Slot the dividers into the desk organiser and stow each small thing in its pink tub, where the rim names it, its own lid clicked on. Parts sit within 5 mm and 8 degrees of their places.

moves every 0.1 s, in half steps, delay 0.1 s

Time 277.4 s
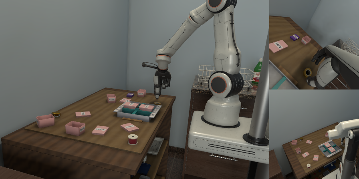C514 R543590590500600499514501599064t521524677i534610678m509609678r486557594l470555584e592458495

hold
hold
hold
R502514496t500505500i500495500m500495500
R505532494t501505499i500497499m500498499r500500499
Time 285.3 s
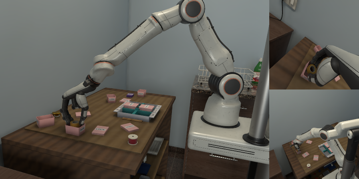C514 R437595479501600500406501534040t522536677i534597678m509597678r485559586l469557578e555471478

Rt500487500i500511500m500511500r500500503l500500502
Rt500486500i500513500m500513500r500498504l501498504
R503496500t500491500i500510500m500509500r500498505l501498504
Rt500497500r500499504l501499503
Ri500501500r500500503l501500502
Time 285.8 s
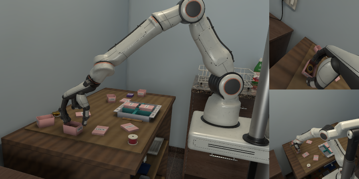C514 R437595479500600500406500534070t521520677i534612678m509612678r486557591l470555583e555471478

hold
Rl500500501
R503494500
R503486500
R503478500
R501476502
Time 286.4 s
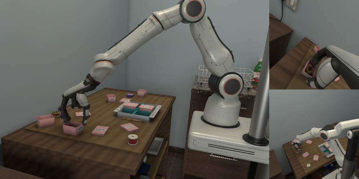C514 R437593479500600500406500534070t521521677i534612678m509612678r486557593l469555584e556470478

R501480502502500499500
R503488500
R503494500
hold
hold
R510498520t500498500i500502500m500502500
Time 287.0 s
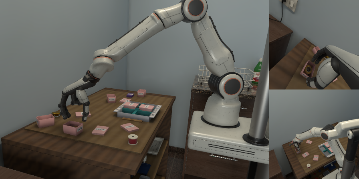C514 R437590479501600501406501534070t521521677i534612678m509612678r486557593l469555584e557469477

R518498541
R529496566
R536498583
R539498593
R539498598
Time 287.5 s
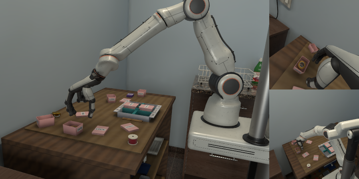C514 R442589492501600501406500534074t521519677i534614678m509614678r486557593l469555584e561467482

R539498598
R541498599501502502500
R541498599
R541496599
R542498601
